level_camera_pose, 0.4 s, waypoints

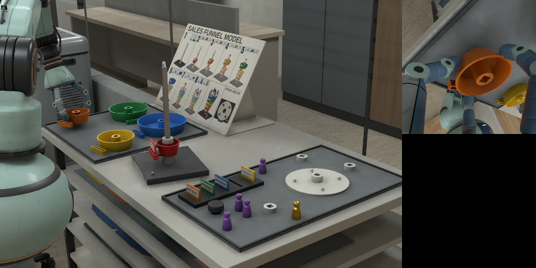R -425 565 1755, 28 94 -19, 78 -34 -52, 68, tips 0 -21 147, 46 26 147, -45 26 147. Base. Camera 1389, -1 34 94, 100 3 0
R394641689528594481578466448068t500500500i500500500m500500500 B500500500

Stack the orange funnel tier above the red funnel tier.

R409609671525594478569467435053t500504499i486496499m514496499
